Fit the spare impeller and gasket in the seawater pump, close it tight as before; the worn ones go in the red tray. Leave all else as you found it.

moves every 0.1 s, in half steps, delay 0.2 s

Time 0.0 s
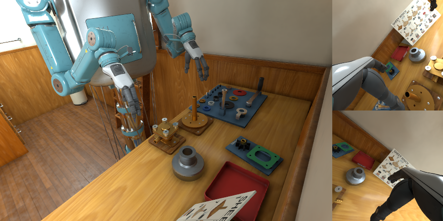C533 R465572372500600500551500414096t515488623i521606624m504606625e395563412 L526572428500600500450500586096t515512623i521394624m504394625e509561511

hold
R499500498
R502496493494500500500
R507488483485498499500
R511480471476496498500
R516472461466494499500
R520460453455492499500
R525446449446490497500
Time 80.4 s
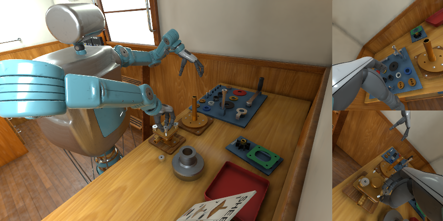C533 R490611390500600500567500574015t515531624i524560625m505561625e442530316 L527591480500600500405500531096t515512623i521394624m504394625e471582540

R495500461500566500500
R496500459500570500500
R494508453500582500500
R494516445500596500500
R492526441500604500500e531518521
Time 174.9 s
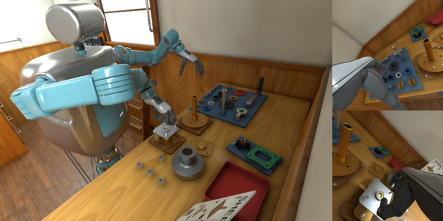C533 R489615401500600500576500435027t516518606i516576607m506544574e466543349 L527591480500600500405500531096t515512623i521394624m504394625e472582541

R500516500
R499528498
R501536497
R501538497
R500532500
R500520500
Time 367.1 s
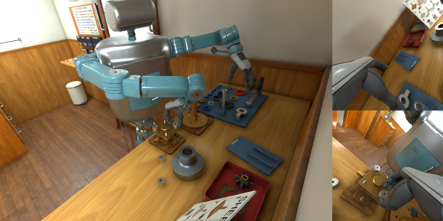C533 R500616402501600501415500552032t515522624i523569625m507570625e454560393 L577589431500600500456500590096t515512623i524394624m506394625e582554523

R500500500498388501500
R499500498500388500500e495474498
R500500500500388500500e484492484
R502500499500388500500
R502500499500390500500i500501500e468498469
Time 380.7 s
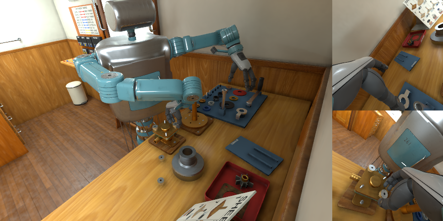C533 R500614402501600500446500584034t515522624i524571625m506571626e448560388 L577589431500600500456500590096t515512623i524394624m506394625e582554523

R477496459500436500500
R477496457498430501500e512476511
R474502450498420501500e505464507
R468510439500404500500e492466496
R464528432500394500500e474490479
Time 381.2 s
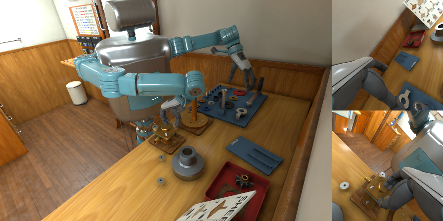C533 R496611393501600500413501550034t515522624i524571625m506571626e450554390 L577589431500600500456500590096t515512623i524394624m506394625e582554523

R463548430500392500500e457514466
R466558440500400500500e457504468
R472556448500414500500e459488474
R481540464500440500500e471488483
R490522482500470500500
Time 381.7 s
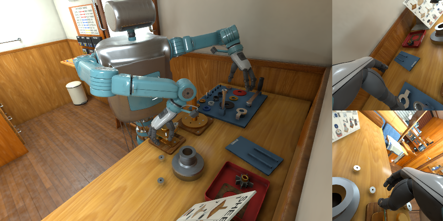C533 R486622376500600501408500460034t515522624i524571625m506571626e441553383 L577589431500600500456500590096t515512623i524394624m506394625e582554523

R495508493500488500500
hold
hold
hold
hold
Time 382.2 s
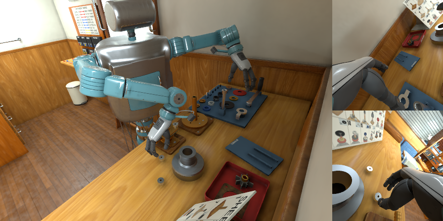C533 R484626372500600501419500441034t515522624i524571625m506571626e438552382 L577589431500600500456500590096t515512623i524394624m506394625e582554523

R500510500
R500522500
R498536501
R498546501
R499540498
R499528498t500501500i500498500m500497500
R500514500t500504500i500496500m500494500
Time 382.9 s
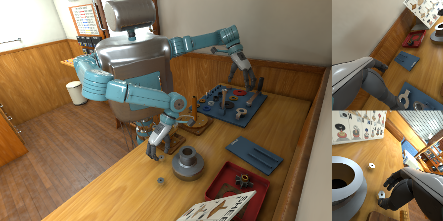C533 R484634372500600501419500441034t515522624i524571625m506571626e440558382 L577589431500600500456500590096t515512623i524394624m506394625e582554523

Ri500496500
R500500500t500504500i500496500m500494500
Rt500504500i500496500m500494500
Rt500504500i500496500m500494500
Rt500504500i500496500m500499499
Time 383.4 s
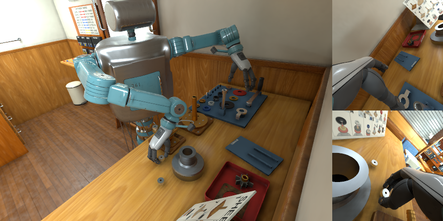C533 R484637372500600501419500441024t515526624i524566625m506564626e440559382 L577589431500600500456500590096t515512623i524394624m506394625e582554523

Rt500499500i500496500m500500499
Ri500496500
Rt500502500i500501500
Rt500510498i500499499m500496499
Rt501515496i499496498m500494497
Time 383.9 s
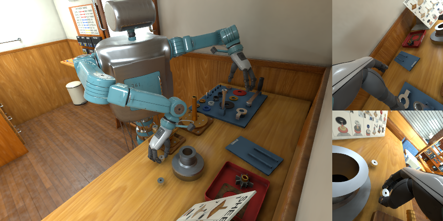C533 R484637372500600501419500441021t515526625i524561625m506563625e440559382 L577589431500600500456500590096t515512623i524394624m506394625e582554523

Rt501515496i499494498m500493497
Ri499493498m500492497
hold
Rt501514496m499492497
hold
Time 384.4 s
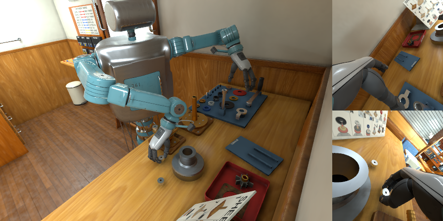C533 R484637372500600501419500441017t516530624i524561625m507562625e440559382 L577589431500600500456500590096t515512623i524394624m506394625e582554523

R500498500t501515496
R500490500
R500476500
R500452506500494500500
R500428513500486500500
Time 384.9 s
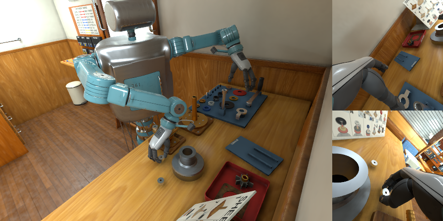C533 R484636372500600501419500441017t516530624i524561625m506562625e440558382 L577589431500600500456500590096t515512623i524394624m506394625e582554523

R503410527500470500500
R505404540500452500500
R508420561500430500500
R509446575500412500500
R511472587500400500500
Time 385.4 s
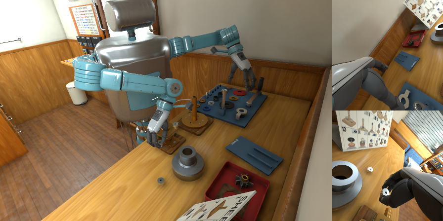C533 R485617378500600500434500425017t516530624i524561625m506562625e436545381 L577589431500600500456500590096t515512623i524394624m506394625e582554523

R511490593501392502500
R511500593501392502500
R510504590502398499500
R508508573502418499500
R506512553502440499500
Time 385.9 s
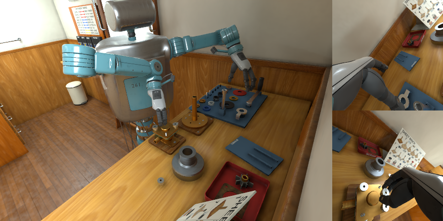C533 R488609400499600500520500402017t516530624i524561625m506562625e431535382 L577589431500600500456500590096t515512623i524394624m506394625e582554523

R505512528502466499500
R501508510502486499500
hold
hold
hold
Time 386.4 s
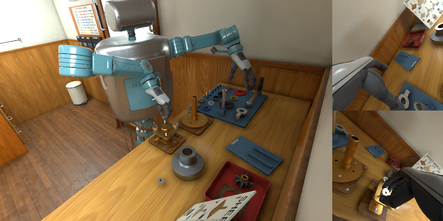C533 R489612413500600500563500423017t516530624i524561625m506562625e429535381 L577589431500600500456500590096t515512623i524394624m506394625e582554523

R500502500500488500500
R501504502500472500500
R498508501500452500500e460498488
R500510500500436500500
R498512501500422500500
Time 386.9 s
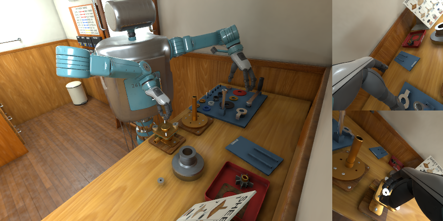C533 R489612413500600500570500429017t516530624i524561625m506562625e426536380 L577589431500600500456500590096t515512623i524394624m506394625e582554523

R497514499500416500500
R497514499500418500500
R498514501501424502500e479468507
R501508502500442500500e501460515
R501502502502462499500e510464516
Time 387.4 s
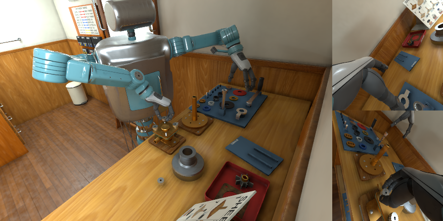C533 R489616413499600499600501497017t515530624i524561625m506562625e411533377 L577589431500600500456500590096t515512623i524394624m506394625e582554523

R501500502502482499500
R501500502500494500500
R499500503
hold
R499500503500504500500t499518494i498491497m500491496
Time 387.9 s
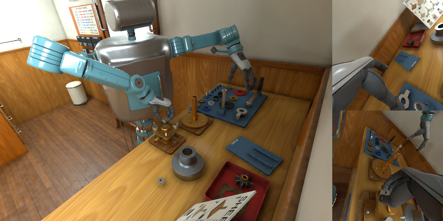C533 R489617412500600500598500521017t517530624i524562625m506561625e412528379 L577589431500600500456500590096t515512623i524394624m506394625e582554523

R501502502500522500500t501528489i497486495m500486494
R501502502501546502500t501530487i497484494m500485493
R501502502501576502500t501531487m500484493e516550486 Le500502500
R502500499500600500500t503531487
R502500499499612498500
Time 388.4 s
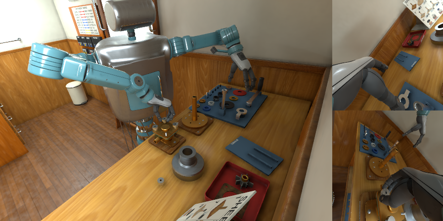C533 R489617412499600500600501498016t515531624i524561625m507562625e412536376 L577589431500600500456500590096t515512623i524394624m506394625e582554523

R502500499499614498500e598524521
R500500500499612498500
R500500500498612501500
R500500500498614501500
R500500500498614501500t506531487m497483492e572564530
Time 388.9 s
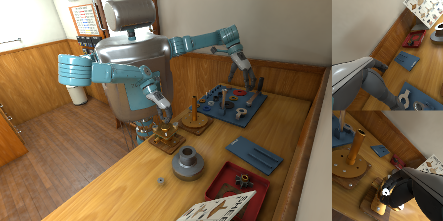C533 R489617412500600501553501415016t514530624i524560625m508562625e435543381 L577589431500600500456500590096t515512623i524394624m506394625e582554523

R500500500498612501500e555580525
R498500501500612500500e546548529
R498500501498612501500e538508529
R498500501498612501500e529496524
R498500501498612501500
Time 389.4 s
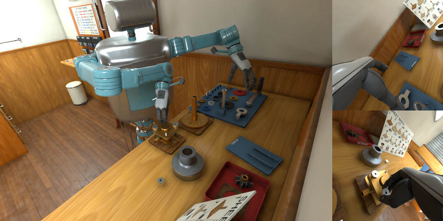C533 R489617412500600501454501411015t515531624i524561625m505561625e449555389 L577589431500600500456500590096t515512623i524394624m506394625e582554523

R498500501500610500500e506516504
R499500503500610500500
R499500503500610500500
R499500503500610500500
R499500503500610500500
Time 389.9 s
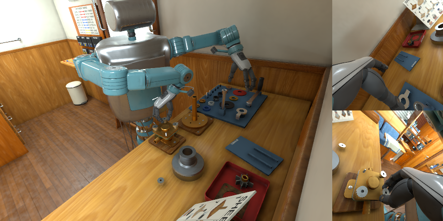C533 R489617412500600500400500494015t517530624i524561625m505560625e450558390 L577589431500600500456500590096t515512623i524394624m506394625e582554523

R499500503500608500500
R501500502500608500500
R501500502500610500500t501529488i498486495m500487493
R501500502500606500500t500526490i498488496m500488494
R501500502502582499500t500522492i498489496m500490495
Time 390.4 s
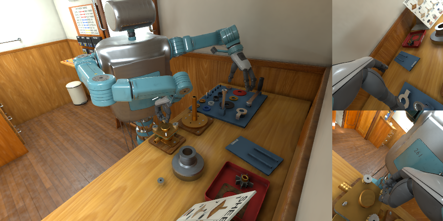C533 R489617412501600500442501581015t517530624i524561625m505560625e436562380 L577589431500600500456500590096t515512623i524394624m506394625e582554523

R501500502502556499500
R501500502500528500500t501523492
R501500502500508500500t501526490i497489496m500488494
Rt502529488i497487495m500487493
Rt502532487i497486495m500485493
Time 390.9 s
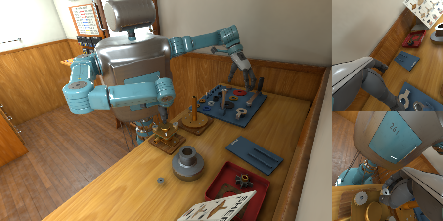C533 R489617412500600500494500600016t516530624i524560625m505560625e425563376 L577589431500600500456500590096t515512623i524394624m506394625e582554523

Rt501525491i498489496m500489495
Rt500509498i500496499m500496499
Rt500499500i500501500m499500500
Rt500499500i500502500m499501500
Rt500499500i500502500m500502500
Rt500499500i500503500m500503500
Rt500496499i500506500m500507500
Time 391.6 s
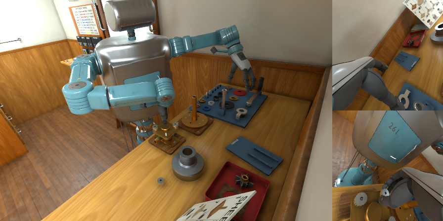C533 R489617413501600500494500600020t516527625i524562625m505561625e425563376 L577589431500600500456500590096t515512623i524394624m506394625e582554523

Rt499495499i500506500m500507500
Rt499497499m501505500
Rt499500500i500502500
Ri500501500
R499500498500494500500
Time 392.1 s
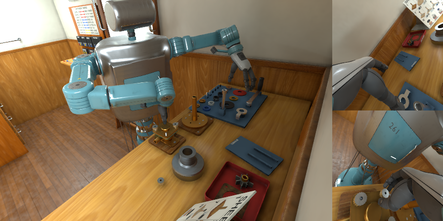C533 R489617413501600500493500600031t515523624i524569625m506569625e425563376 L577589431500600500456500590096t515512623i524394624m506394625e582554523

R497498497500480500500
R497494499500444500500
R499490498498410501500
R502492499498392501500
R500496500500388500500
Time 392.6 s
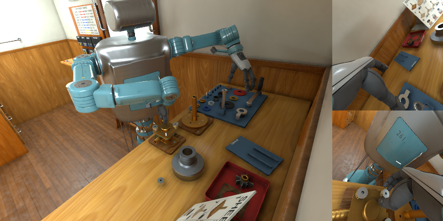C533 R488616412501600500456500590031t515524624i524569625m506569625e434562379 L577589431500600500456500590096t515512623i524394624m506394625e582554523

R500498500500388500500
R500500500498388501500
R500500500498388501500
R500500500498388501500e527468522
R500500500500388500500
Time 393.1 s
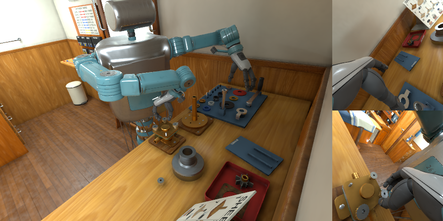C533 R488615412501600500400501508031t515524624i524569625m506569625e449559389 L577589431500600500456500590096t515512623i524394624m506394625e582554523

R500500500500388500500
R500500500500388500500
R502500499500390500500
R500500500500390500500e474490479
R500500500501390502500e459500468
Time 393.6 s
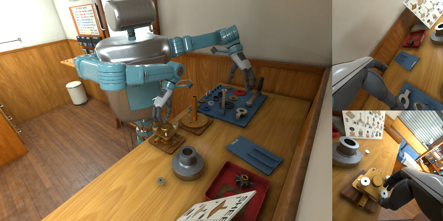C533 R488615412500600500434500425031t515524624i524569625m506569625e451552390 L577589431500600500456500590096t515512623i524394624m506394625e582554523

R502500499500390500500e452468470
R502500499500388500500
R499500503500388500500
R500500500500390500500
R500498500500390500500
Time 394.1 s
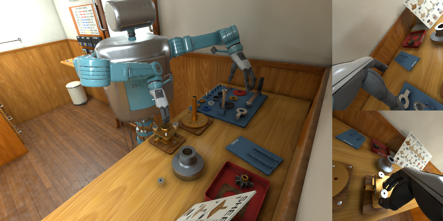C533 R489615412500600500531500405031t515524624i524569625m506569625e440545383 L577589431500600500456500590096t515512623i524394624m506394625e582554523

R500500500501388502500
R500504500502388499500
R500508500502392499500t500502500i500498500m500497500
R499508498502406499500t500504500i500496500m500495500
R501506497502428499500t500504500m500495500
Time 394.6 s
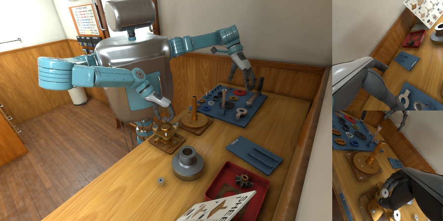C533 R488616413499600499597501477031t515524624i524569625m506569625e414541375 L577589431500600500456500590096t515512623i524394624m506394625e582554523

R503502497502460499500t500504500i500496500m500499500
Rt500504500i500496500m500501500
Ri500496500
R502500499t500499500i500501500m500499500
R502500499500504500500t501509498i499496499m500494498
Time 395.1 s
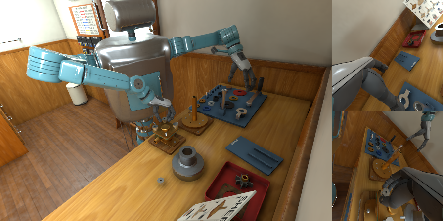C533 R488617412500600500598501521021t515529624i524564625m506566625e409534376 L577589431500600500456500590096t515512623i524394624m506394625e582554523

R500502500500522500500t502520493i498491497m499489496
R500502500500546500500t502523492i498489497m499489496
R500500500500576500500t502520493i499491497m500491496e521542493
R502500499500600500500t503521493i499489497m500489496
R501500497500610500500t503524491i498487496m500488495
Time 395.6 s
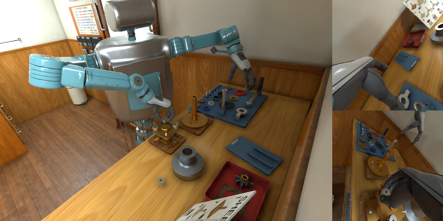C533 R488617412499600500599501489017t515532623i524563625m506563625e410541374 L577589431500600500456500590096t515512623i524394624m506394625e582554523

R501500497500612500500t504528489i498486495m499486494
R501500497498612501500t504529488
R499500496498612501500
R499500496498612501500t504530487i497487495e591514543
R499500496498612501500
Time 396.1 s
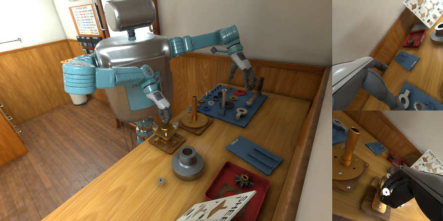C533 R489617412500600501543501410016t514531624i525561625m506562624e434549380 L577589431500600500456500590096t515512623i524394624m506394625e582554523

R499500496498612501500e561540536
R497500497499610503500e546534530
R497500497501610502500e537508527
R497500497500612500500e526496521
R495500498500612500500
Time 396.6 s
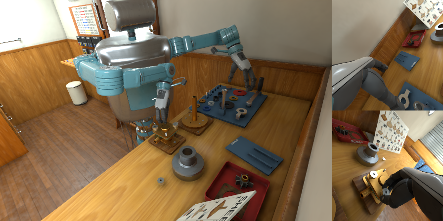C533 R489617412500600501446501416016t514531624i524562625m506562624e449555389 L577589431500600500456500590096t515512623i524394624m506394625e582554523

R495500498501610502500e503514503
R496500499501610502500
R496500499500612500500
R496500499500612500500
R496500501500612500500
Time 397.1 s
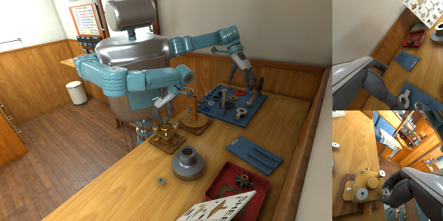C533 R489617412501600500400501503016t514531624i524561625m506562624e450558390 L577589431500600500456500590096t515512623i524394624m506394625e582554523

R496500501502612499500
R496500501502612499500
R496500501502612499500
R497500503502606499500t504523491i498490496m500491496
R499500503502584499500t502508498i499497499m500497499
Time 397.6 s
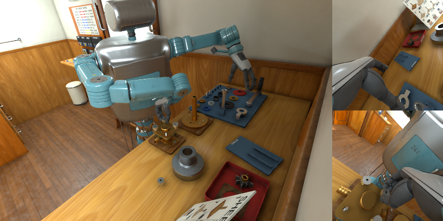C533 R489617412500600499442501581016t514531624i524561625m506562624e440562383 L577589431500600500456500590096t515512623i524394624m506394625e582554523

R499500503502556499500t501500500i500501500m500501500
R499498503499522498500t501499500i500502500m500501500
R500496500499490498500t501499500i500502500m500502500
R499494498499448498500t501499500i500503501m500502500
R500490500500410500500t501495500i500506501m500506500
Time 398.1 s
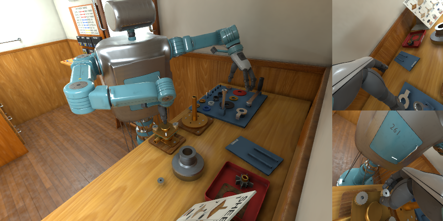C533 R488617412500600499489501599020t513527624i524562624m506563625e426563376 L577589431500600500456500590096t515512623i524394624m506394625e582554523

R500492500500392500500m500506500
R502498499500388500500t501496500i500504500m500504501
R501500497500386500500t501499500i500502500
R499500498500386500500t501501500
R500500500500388500500
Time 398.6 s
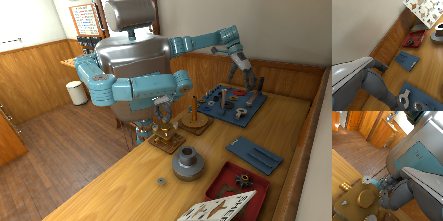C533 R488615412500600500412500548032t515523624i524569625m506570625e445560386 L577589431500600500456500590096t515512623i524394624m506394625e582554523

R500500500499390498500t500501500m501500500e526470521
R502500499499390498500
R499500498498388501500
R500500500498388501500
R500500500500388500500
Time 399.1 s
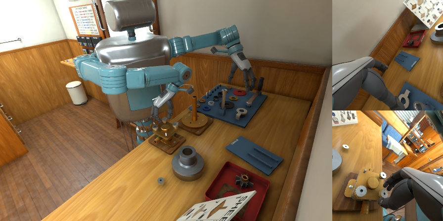C533 R488615412501600501409501458031t515524624i524569625m507570626e451555390 L577589431500600500456500590096t515512623i524394624m506394625e582554523

R500500500501390502500e471490476
R500500500501390502500e460498469
R503500501502390499500e452464472
R502500499500390500500
R500500500500388500500e421470460
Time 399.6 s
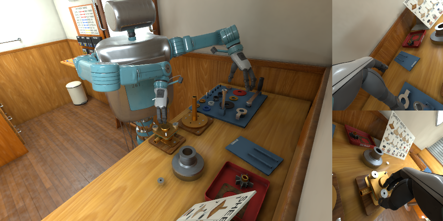C533 R489616412500600500490500401031t515524624i524569625m507570626e446551387 L577589431500600500456500590096t515512623i524394624m506394625e582554523

R500500500500388500500
R500498500500388500500
R500500500502390499500
R500504500503390501500
R500506500501392502500t500503500i500497500m500497500
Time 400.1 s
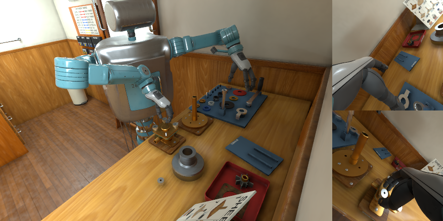C533 R489615412499600499580500441031t515524624i524569625m507570626e425542377 L577589431500600500456500590096t515512623i524394624m506394625e582554523

R502508499502406499500t500505500i500495500m500494500e458466502
R501506497503428497500i500495500e487454513
R503502497501460497500t500504500i500495500m500494500
Rt500504500i500495500m500500499
Rt500499500i500495500
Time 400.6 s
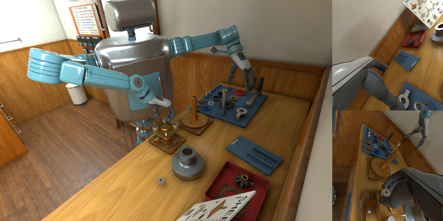C533 R489617412500600499598500520021t515528624i524564625m507564626e409534376 L577589431500600500456500590096t515512623i524394624m506394625e582554523

Rt500505499i499497499m499496499
R500502500500504500500t501516495i498493497m499490497
R500502500501522502500
R499500498501546502500t502518494i499492497m500492497
R499502498500576500500t502520493i499490497m500490496
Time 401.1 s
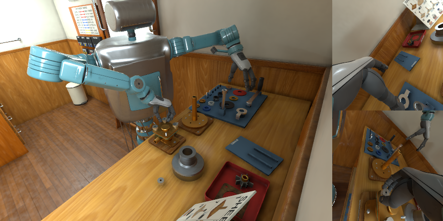C533 R489617413499600499599501515017t515530624i523562625m506562625e409535376 L577589431500600500456500590096t515512623i524394624m506394625e582554523

R499500498499600498500t503521493m500489496
R501500497499610498500t503523492i498488496m499488495
R501500497500612500500t503526490i497486495m499486494e601520522
R499500498500612500500t504530487i497485494m499485493
R499500496498612501500
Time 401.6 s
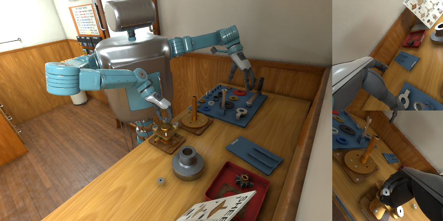C533 R489617412500600501575501434016t515531624i524561625m506562625e424546376 L577589431500600500456500590096t515512623i524394624m506394625e582554523

R499500496498612501500e590518541
R499500496498610501500
R497500499498610501500e558544533
R497500497500610500500e544536529
R497500497500610500500e534508526
